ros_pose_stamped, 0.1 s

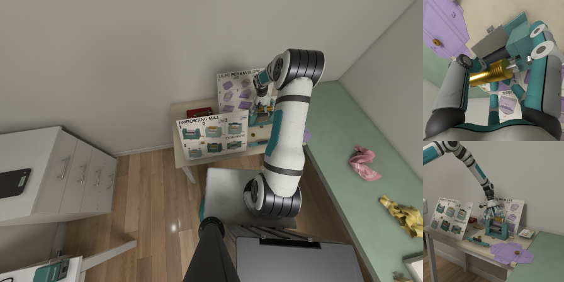R 658 -124 146, 2 -33 -94, 97 24 -6, 30, tips 0 -26 146, 91 -29 144, 12 18 144, -11 18 145, -89 -29 145. Base. Camera 6 190 921, 44 3 -90, 6 -100 0
pose: {position: {x: 0.6576, y: -0.1240, z: 0.1462}, orientation: {x: 0.604, y: 0.779, z: -0.126, w: 0.112}}
gripper: {position: 0.0296}
thumb: {thumb_x: 0.0000, thumb_y: -0.0256, thumb_z: 0.1456}
index: {index_x: 0.0910, index_y: -0.0288, index_z: 0.1440}
middle: {middle_x: 0.0119, middle_y: 0.0181, middle_z: 0.1445}
ring: {ring_x: -0.0111, ring_y: 0.0180, ring_z: 0.1449}
little: {little_x: -0.0894, little_y: -0.0287, little_z: 0.1452}
base: {forward: 0.0000, left: 0.0000, turn_left: 0.000}

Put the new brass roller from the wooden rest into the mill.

pose: {position: {x: 0.6581, y: -0.1236, z: 0.1439}, orientation: {x: 0.603, y: 0.779, z: -0.130, w: 0.116}}
gripper: {position: 0.0154}
thumb: {thumb_x: 0.0000, thumb_y: 0.0091, thumb_z: 0.1209}
index: {index_x: 0.0897, index_y: -0.0288, index_z: 0.1446}
middle: {middle_x: 0.0164, middle_y: -0.0088, middle_z: 0.1322}
ring: {ring_x: -0.0161, ring_y: -0.0110, ring_z: 0.1309}
little: {little_x: -0.0897, little_y: -0.0289, little_z: 0.1450}
base: {forward: -0.0001, left: -0.0002, turn_left: 0.000}
